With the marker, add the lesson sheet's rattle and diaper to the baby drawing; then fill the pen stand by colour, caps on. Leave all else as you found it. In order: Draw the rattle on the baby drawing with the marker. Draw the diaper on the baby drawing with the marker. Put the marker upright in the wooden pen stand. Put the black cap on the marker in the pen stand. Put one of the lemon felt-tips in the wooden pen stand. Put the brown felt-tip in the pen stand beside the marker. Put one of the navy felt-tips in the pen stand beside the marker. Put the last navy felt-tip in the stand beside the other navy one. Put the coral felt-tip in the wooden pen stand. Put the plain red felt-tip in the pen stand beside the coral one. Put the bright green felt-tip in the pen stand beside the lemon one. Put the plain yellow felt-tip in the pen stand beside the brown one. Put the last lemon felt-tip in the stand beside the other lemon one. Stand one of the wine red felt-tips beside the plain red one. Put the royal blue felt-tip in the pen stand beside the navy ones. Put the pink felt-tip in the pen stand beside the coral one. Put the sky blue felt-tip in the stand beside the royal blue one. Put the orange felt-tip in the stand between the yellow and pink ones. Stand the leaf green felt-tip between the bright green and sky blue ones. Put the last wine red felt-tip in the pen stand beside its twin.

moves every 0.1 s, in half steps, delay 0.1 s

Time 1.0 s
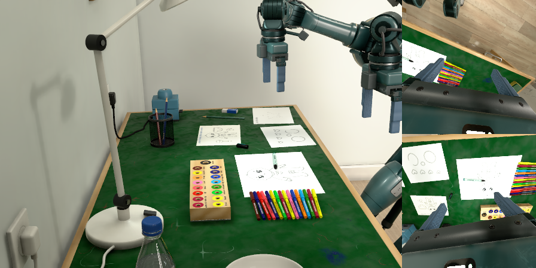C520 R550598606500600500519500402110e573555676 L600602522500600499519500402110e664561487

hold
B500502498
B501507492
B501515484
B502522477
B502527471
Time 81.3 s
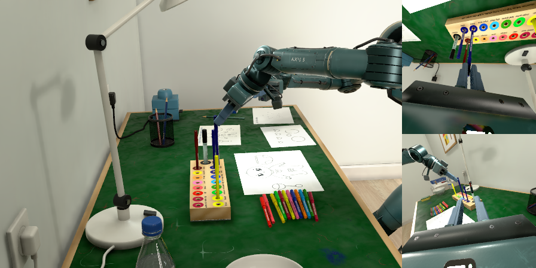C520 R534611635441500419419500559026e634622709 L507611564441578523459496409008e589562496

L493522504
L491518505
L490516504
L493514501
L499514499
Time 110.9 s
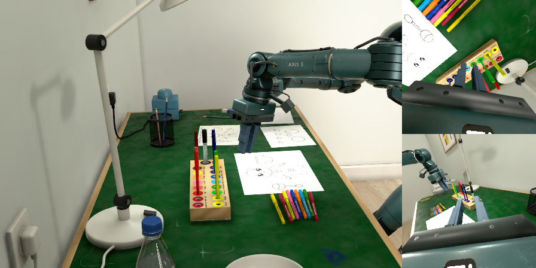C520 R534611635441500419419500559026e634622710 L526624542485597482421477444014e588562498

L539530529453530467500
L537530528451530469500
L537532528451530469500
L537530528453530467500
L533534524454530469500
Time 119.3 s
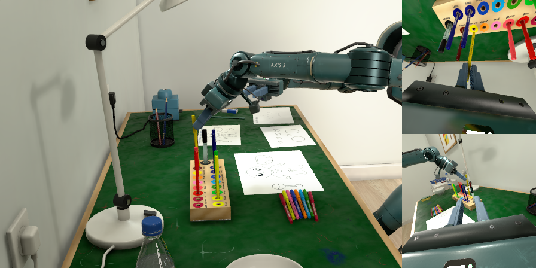C520 R534611635441500419419500559026e634622710 L494612565442578524459497409008e584566505

L504512499503500506500
L507522499505500511500
L506520500505500509500
L501512501
L499506501
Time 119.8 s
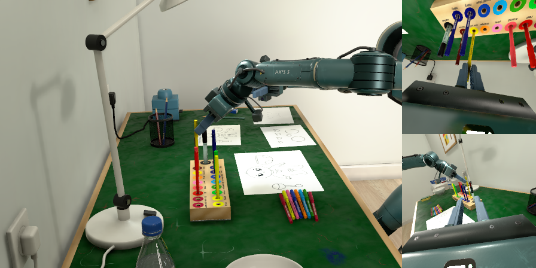C520 R534611635441500419419500559026e634622710 L495616565438574526459498409008e585568502

hold
hold
hold
L499504501
L497506503
L499510501
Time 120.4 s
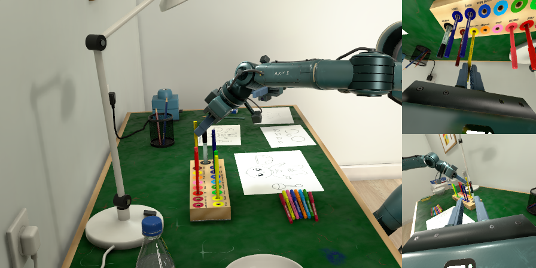C520 R534611635441500419419500559026e634622710 L494617565438574526459498409008e585568502

L500512500
L500514500
L500516500
L500520500
L500524500
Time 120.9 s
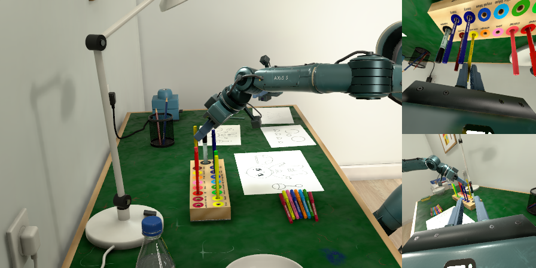C520 R534611635441500419419500559026e634622710 L494621565438574526459498409008e584570502

L500524500
L501522501
L501514501
hold
hold
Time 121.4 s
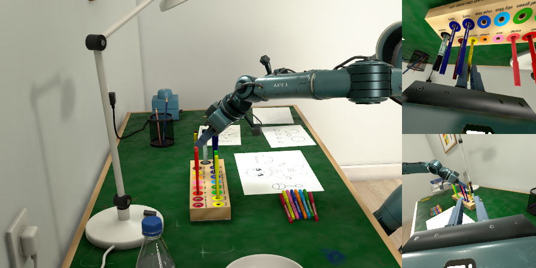C520 R534611635441500419419500559026e634622710 L494624565438574526459498409008e584572502

L500502500500502500510
L500498500500502500506e501490501
L501490499500500500500e503486500
L503480497
L506474497
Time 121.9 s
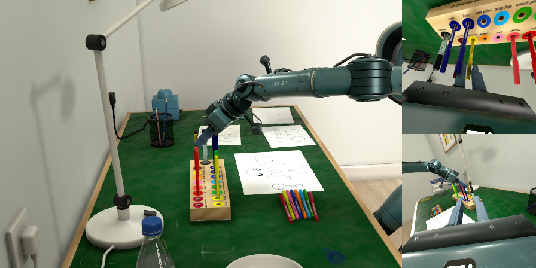C520 R534611635441500419419500559026e634622710 L495622565438574527458498409014e584570502

L507470496
L513458493
L522446491497502497500
L543442490487506493500
L564450489479512487500
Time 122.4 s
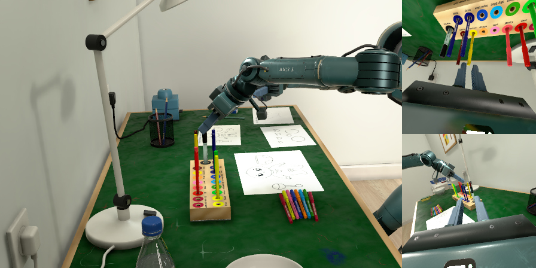C520 R534611635441500419419500559026e634622710 L501611563440576525456495410014e587564498

L580468488470518479500e520452492
L587488487461524473500
L578512490454528469500
L564534492453530467500
L557546493452530466500
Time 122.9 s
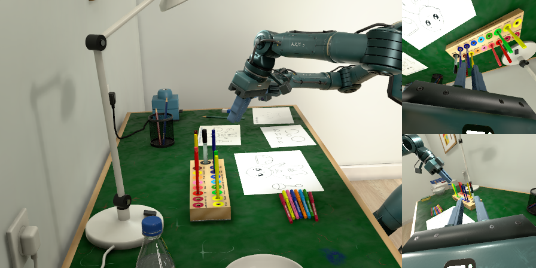C520 R534611635441500419419500559026e634622710 L522611560467594502432478430014e589556501

L554550493449530466500
L553550495449530466500
L551550496450530467500e477502569
L550548494453528467500e478506570
L551548496453528467500e479516572
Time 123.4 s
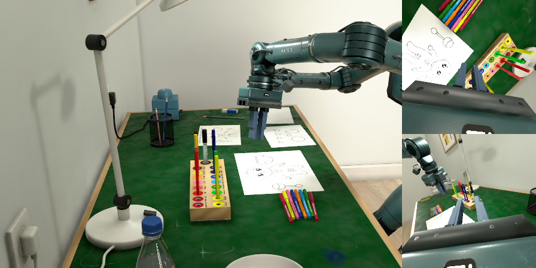C520 R534611635441500419419500559026e634622709 L536624558492593463410477463014e583556518

L551550496450530467500e482524572
L548550496450530467500e484532573
L541552491454528469500e485538572
L533556488457526472500
L520548486467520479500
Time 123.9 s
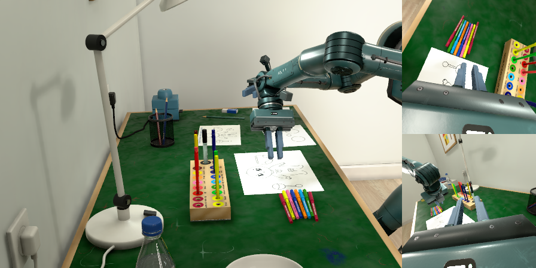C520 R534611635441500419419500559026e634622710 L546637556501572430401494492014e579565536

L509534489479514487500
L503518492490506493500
L500506497497502497500
hold
hold
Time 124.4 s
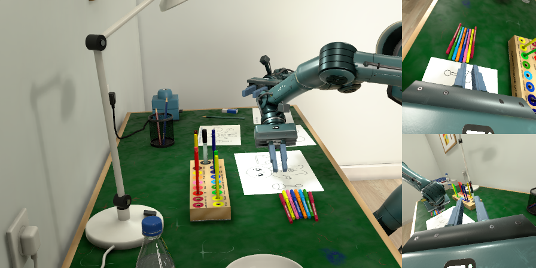C520 R534611635441500419419500559026e634622710 L547641555501564423400500498014e578570540

L502510496
L500520489
L501532480
L502540473500502500500
L502536470
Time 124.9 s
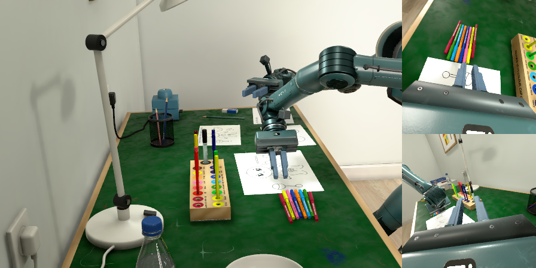C520 R534611635441500419419500559026e634622710 L548649550501564423400500499014e577573538

L501524469
L501512469
L500504467e501490480
L499500476
L501498483
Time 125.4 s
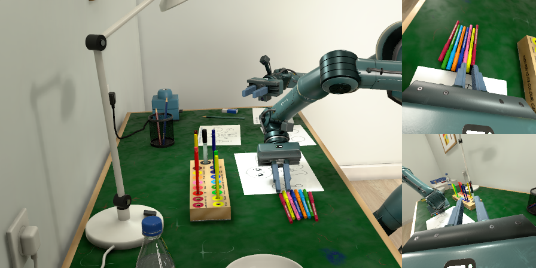C520 R534611635441500419419500559026e634622710 L548651543501564423400500499014e577573532

L500500492
hold
hold
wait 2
L500500500500500500486
hold
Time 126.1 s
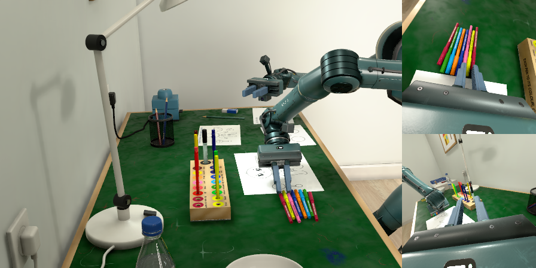C520 R534611635441500419419500559026e634622710 L548651542501564423400500499009e577573531

hold
hold
L500494500
L499486501
L490470501506496503500
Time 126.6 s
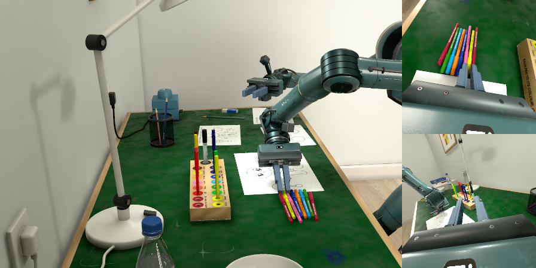C520 R534611635441500419419500559026e634622710 L548650542501564423400500499008e578572531

L477452499514490509500
L461438496525482518500
L444430495537476525500
L435424492544470530500e523454434
L435424487547470530500e526460431
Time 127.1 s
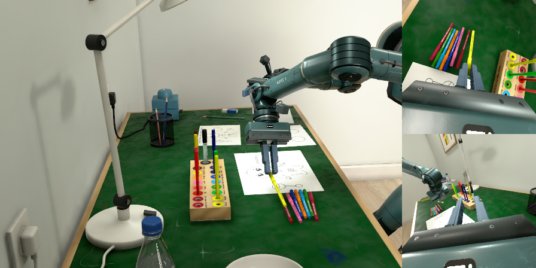C520 R534611635441500419419500559026e634622710 L535631540499585447404484476008e581561519

L438426481549470531500e529468429
L443430474547468533500
L447430470547468533500
L453432467549468531500
L459438462549468531500
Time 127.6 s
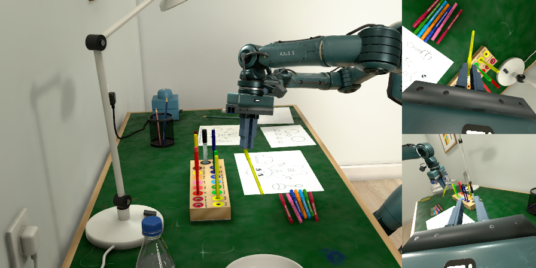C520 R534611635441500419419500559026e634622710 L521612533481597487423477440008e590556499

L463444461547470530500
L466452458547470530500e548510428
L469464455547468533500e552514429
L472488452546470531500
L470516451543472528500
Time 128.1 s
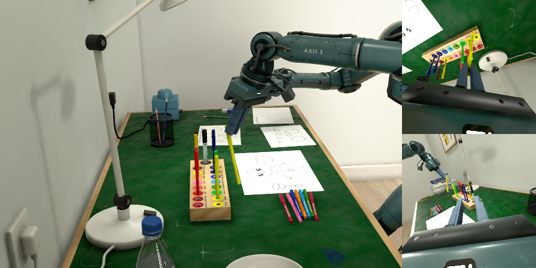C520 R534611635441500419419500559026e634622709 L512604521453586519449491414008e603560479

L472530458535478522500
L481526471524484516500
L489516486513492507500
L496508493506498503500
hold
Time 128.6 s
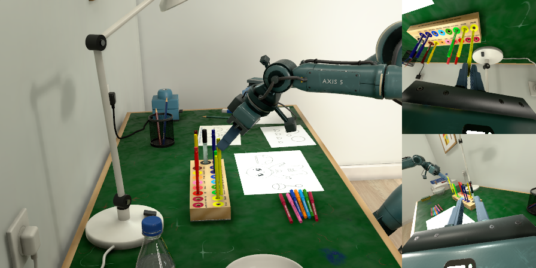C520 R534611635441500419419500559026e634622710 L508609515443577527458500409008e608568472

hold
hold
hold
L498514504
L497526506
L496526504
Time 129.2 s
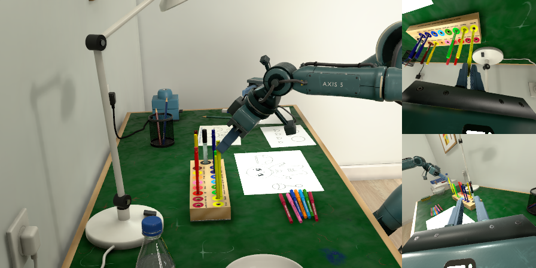C520 R534611635441500419419500559026e634622710 L508612516443577527458500409008e608569472

L494520503
L496512501
L496510501
L497510500
L499510501
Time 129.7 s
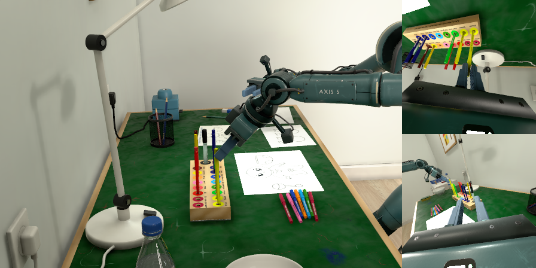C520 R534611635441500419419500559026e634622710 L507615516443577527458500409008e607570473

L500510503497500503500
L504514504
L506518503497500503500
L506522503497500503500
L504524502
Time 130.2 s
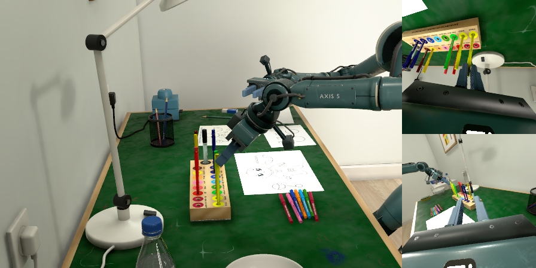C520 R534611635441500419419500559026e634622710 L507619517441577525458497409008e607571472

L503522500e500500500
L501514499500500500500
hold
hold
L500500500500500500510
L500500500500500500506
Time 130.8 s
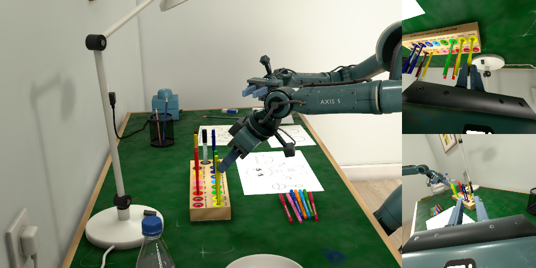C520 R534611635441500419419500559026e634622710 L508622517440576524458496409008e607571472

hold
hold
hold
L506492497
L513484496499500499500
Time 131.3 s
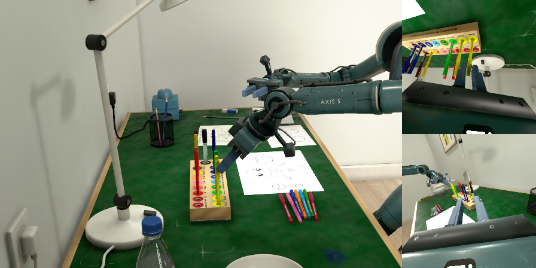C520 R534611635441500419419500559026e634622709 L508622517440576524458496409014e608571472

L519474496492506494500
L523472501481512488500
L522480509468520478500
L516490517457526472500
L512494522452530466500
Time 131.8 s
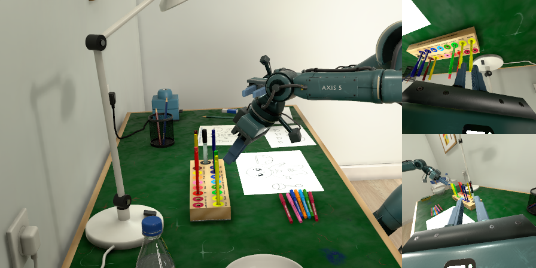C520 R534611635441500419419500559026e634622709 L513616518455588513445484418014e604565476

L515496525450532465500e441460577
L522502529449532466500e445462582
L529508536450530467500
L542524548453530467500
L558538561453530467500
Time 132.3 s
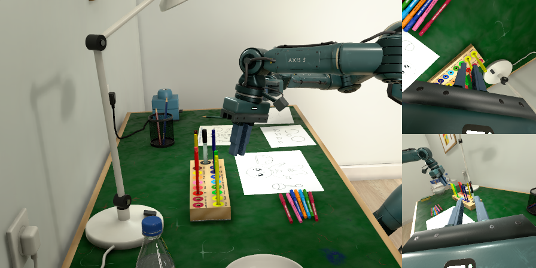C520 R534611635441500419419500559026e634622709 L521618527484596478418475448014e590558497

L567546569454528469500
L570546571456528470500e465502594
L570548571456528470500e467510602
L567548569456526470500e470526605
L558552556458526470500e476538600
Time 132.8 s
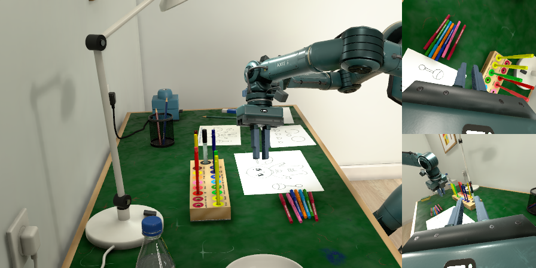C520 R534611635441500419419500559026e634622710 L539631546499581441403485481014e581560523

L546554537463524472500e482544591
L528548518471518478500
L513536502479512487500
L503520494492506494500
L500506497499502499500
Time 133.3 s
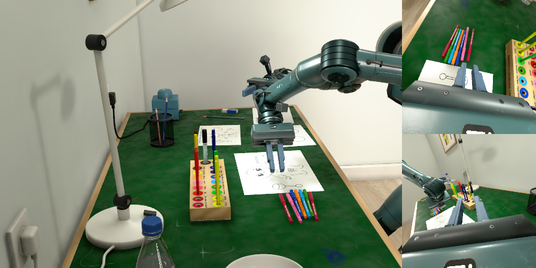C520 R534611635441500419419500559026e634622710 L545641551502564423400500497014e578569538

hold
hold
L500508494
L499518487
L499530479
L501538472
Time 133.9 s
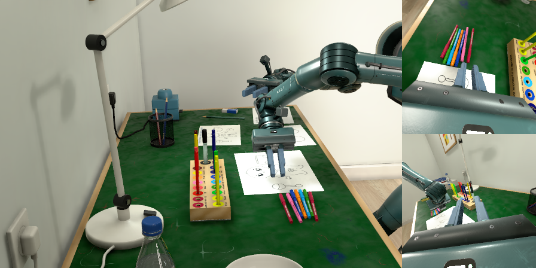C520 R534611635441500419419500559026e634622710 L545644549502564423400500498014e578571536

L501536469
L500528467500498500500
L500516467
L501506469
L502500476
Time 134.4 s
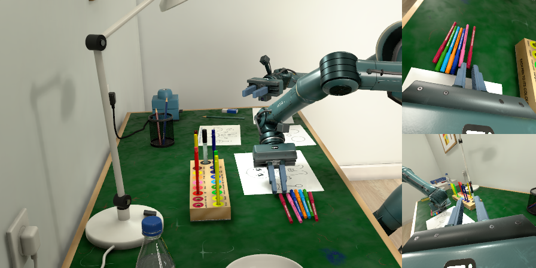C520 R534611635441500419419500559026e634622710 L545651540503564423400500497014e577574530

L501498483
Le501492499
hold
hold
hold
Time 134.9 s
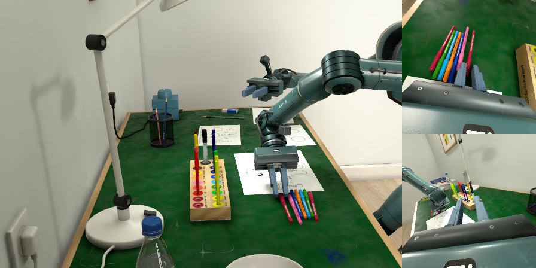C520 R534611635441500419419500559026e634622710 L545651537502564423400500497014e578573529

L500500500500500500486
hold
hold
hold
L500498500
L500492500
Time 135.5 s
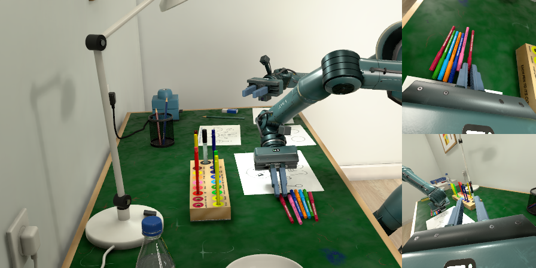C520 R534611635441500419419500559026e634622710 L545651537502564423400500497008e578573529

L497480500501500501500
L486458502507496504500
L474438505515490510500
L457422510525482518500
L446416510533478521500e515452467
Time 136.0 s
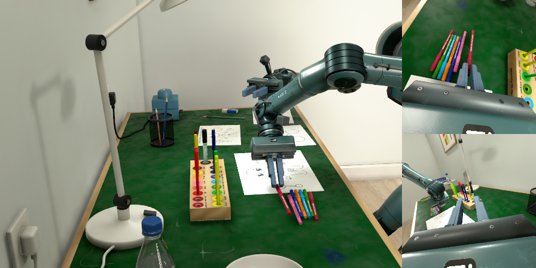C520 R534611635441500419419500559026e634622710 L541640538502570429400495492008e579565524

L440410509537476525500e520452462
L440408507539474527500e520460462
L441406501540474528500e521464461
L442404497540474528500e522466462
L445402494543472528500e525470460
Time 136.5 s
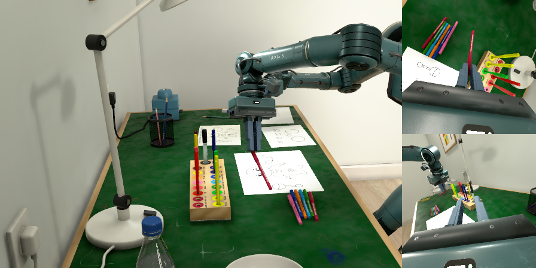C520 R534611635441500419419500559026e634622709 L525613539495592462410479461008e585554514

L447400490546470531500
L451402486546470531500
L452402482547470533500
L455412479549470531500
L451422474549468531500e528494454
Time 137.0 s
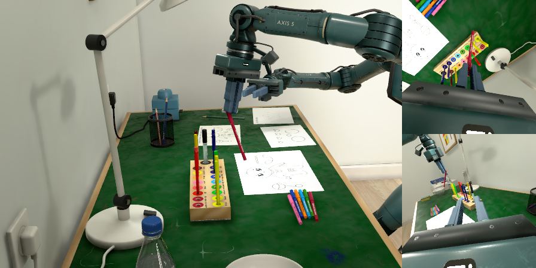C520 R534611635441500419419500559026e634622709 L512587536472596500432480429008e591550502

L442444467547468533500
L432472463544472532500
L439516461539476527500
L457554469529482519500
L481580480518488513500
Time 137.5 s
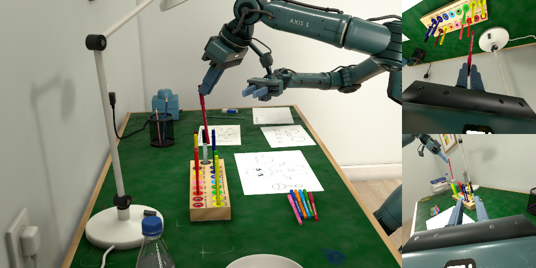C520 R534611635441500419419500559026e634622709 L498582527448582523454496411008e595557490

L496594487511494509500e518538458
L505594490
L507582493
L506562497
L504540499500498500500
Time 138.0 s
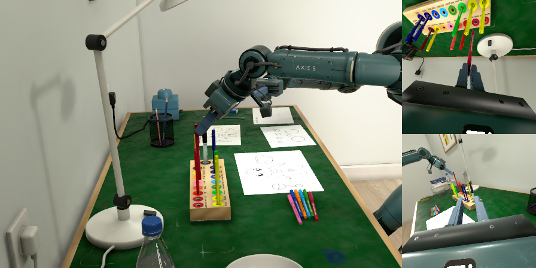C520 R534611635441500419419500559026e634622710 L497605524442577527458500409008e598566483

L501518499
hold
hold
hold
L496510498
L492522500
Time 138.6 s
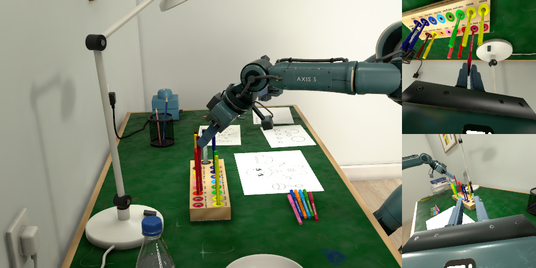C520 R534611635441500419419500559026e634622710 L497609524442577526459500409008e598567482

L490524501
L493516501
L496512501
L496508501
L497508503
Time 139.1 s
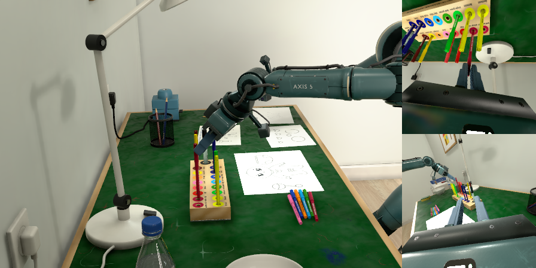C520 R534611635441500419419500559026e634622710 L495614524442577526459500409008e596569483

L499510501
L501512501
L504516502497502503500
L506520503498502504500
L506522503498500504500
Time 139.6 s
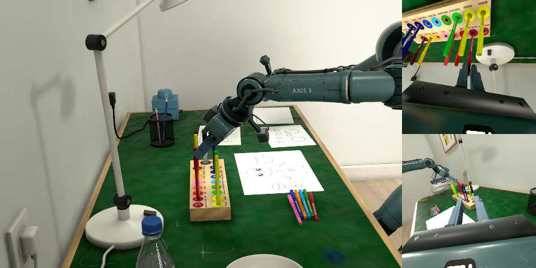C520 R534611635441500419419500559026e634622710 L495617525441577526458498409008e596571483

L504522502
L503522500e500500500
L501514499
hold
L500500500
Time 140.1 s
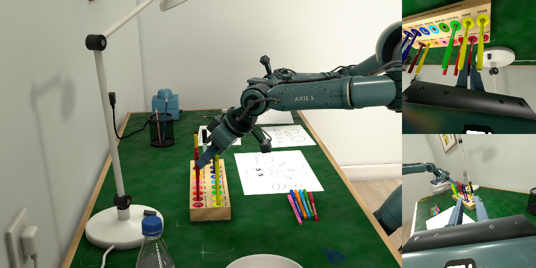C520 R534611635441500419419500559026e634622710 L496622525440576525458497409008e597571482

hold
L500500500500500500510
L500500500500500500506
L500498500
L503490497
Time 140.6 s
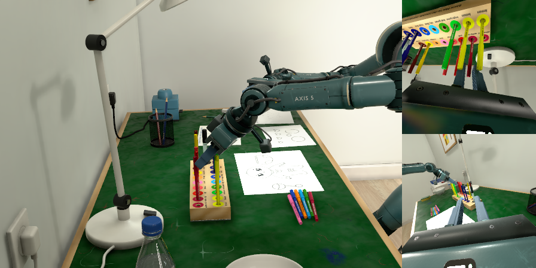C520 R534611635441500419419500559026e634622710 L496622525440576525458497409014e596571482

L507478496
L513460496
L521448496499502499500
L537446504492506494500
L553452516483510488500
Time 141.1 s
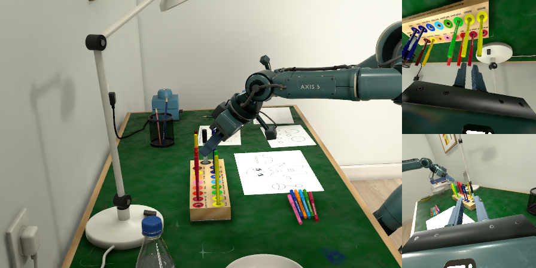C520 R534611635441500419419500559026e634622710 L501611524442578524456495410014e600567480

L571462532472516482500e511454506
L584480542465520475500e502452517
L582506546458526470500e486460532
L574528543456528468500e473466547
L567544544452530466500
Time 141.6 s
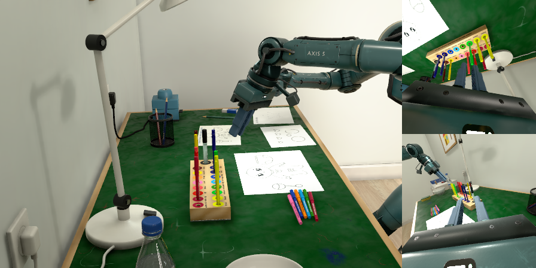C520 R534611635441500419419500559026e634622709 L521609534464593505437480425014e599556485

L564548544450532465500
L564552544450532465500
L562552546452532466500
L562552546452530466500
L561552544452530466500e460504606
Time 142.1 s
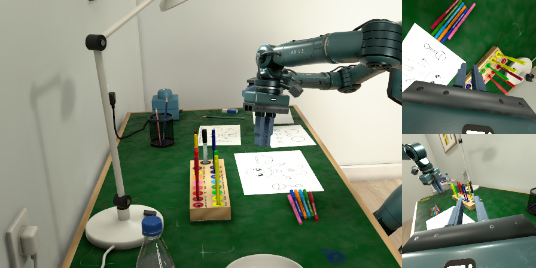C520 R534611635441500419419500559026e634622710 L539624547492593463410477462014e587554507

L559552546450532467500
L558552544450532467500
L550556533453528467500
L539558521457526469500
L522548506470520479500
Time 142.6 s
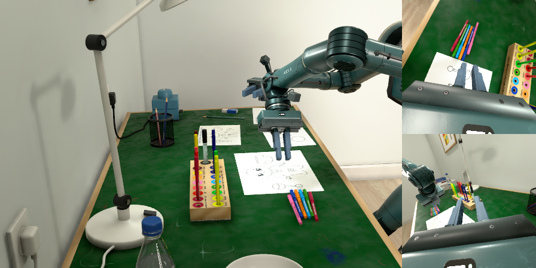C520 R534611635441500419419500559026e634622710 L552638556502569428400496494014e579563536

L511534498481514488500
L503518494492506494500
L500506497497502497500
hold
hold
L500508494
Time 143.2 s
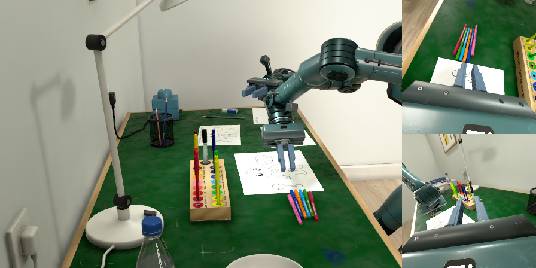C520 R534611635441500419419500559026e634622710 L553641555502564423400500498014e579568540

L500518489500502500500
L503532480500504500500
L504538475500504500500e498510489
L502536470500504500500
L501526469
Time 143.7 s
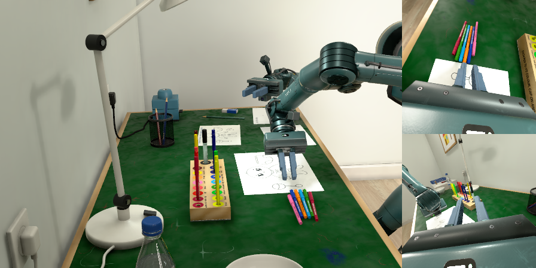C520 R534611635441500419419500559026e634622710 L553648551500564423400500501014e578570537

L500514467
L500504470
L499500476
L499500484
L500500492
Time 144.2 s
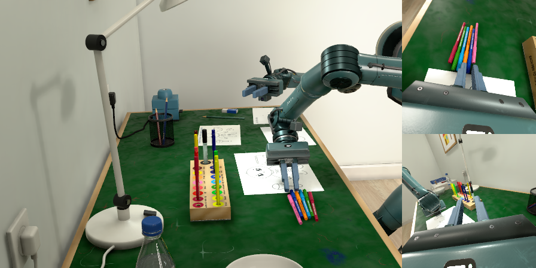C520 R534611635441500419419500559026e634622710 L553651543499564423400500501014e578570532

hold
hold
hold
L500500500500500500486
hold
hold
